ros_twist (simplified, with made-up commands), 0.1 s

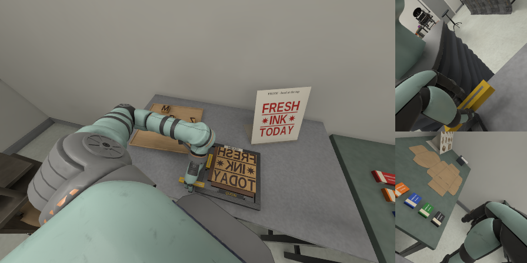R 398 -422 1166, 0 0 -100, 16 -99 0, 53, tips 12 -5 105, 13 84 105, 5 36 62. L 184 167 953, 0 1 -100, 94 34 0, 13, tips 13 -27 104, 17 -53 105, 3 -53 106. Base. Head 35 50. Camera 73 45 1472, 49 37 -79, 58 -81 -2

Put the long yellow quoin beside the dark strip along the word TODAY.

right_twist: {linear: {x: 0.000, y: 0.000, z: 0.000}, angular: {x: 0.00, y: 0.00, z: 0.00}}
right_gripper: {position: 0.053}
right_thumb: {thumb_x: 0.000, thumb_y: 0.000, thumb_z: 0.000}
right_index: {index_x: 0.000, index_y: 0.000, index_z: 0.000}
right_middle: {middle_x: 0.000, middle_y: 0.000, middle_z: 0.000}
left_twist: {linear: {x: 0.091, y: -0.202, z: -0.007}, angular: {x: 0.00, y: 0.00, z: 0.00}}
left_gripper: {position: 0.000}
left_thumb: {thumb_x: 0.000, thumb_y: 0.000, thumb_z: 0.000}
left_index: {index_x: 0.000, index_y: 0.000, index_z: 0.000}
left_middle: {middle_x: 0.000, middle_y: 0.000, middle_z: 0.000}
cmd_vel: {linear: {x: 0.000, y: 0.000}, angular: {z: 0.00}}
head: {pan: 0.00, tilt: 0.00}
